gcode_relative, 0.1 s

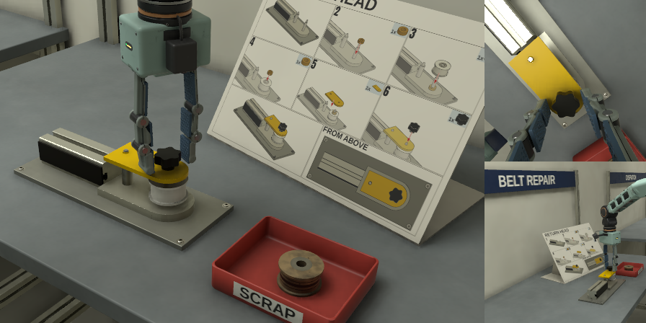R 483 -51 99, 0 0 -100, 93 -36 0, 48. Camera -69 -547 504, 72 49 -49, 58 -81 5

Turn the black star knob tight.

G91 G1 X-0.7 Y-0.3 Z0.7 A0.0 B0.0 C12.2 S48.2
